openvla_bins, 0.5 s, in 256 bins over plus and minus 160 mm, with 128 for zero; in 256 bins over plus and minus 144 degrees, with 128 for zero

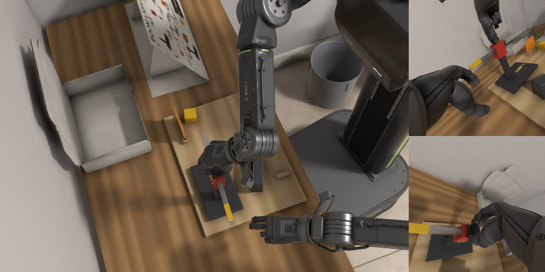R 30 86 1170, 8 46 89, -97 -19 18, 22, tips 11 21 104, 20 56 105, 5 57 104, -9 36 47, -18 35 43. L 154 217 1162, -24 22 95, 97 10 22, 52, tips 13 -7 104, 20 -71 105, 5 -72 105, -9 -34 55, -18 -33 50. Base. Camera 1289, -7 -46 -89

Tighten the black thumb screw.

128 128 128 124 104 81 92 128 125 128 128 131 128 128 130 128 128 128 128 128 128 128 127 128 128 128 128 128 163 128 128 128 128 128 128 128 128 128 128 128 128 128 128 128 128 128 128
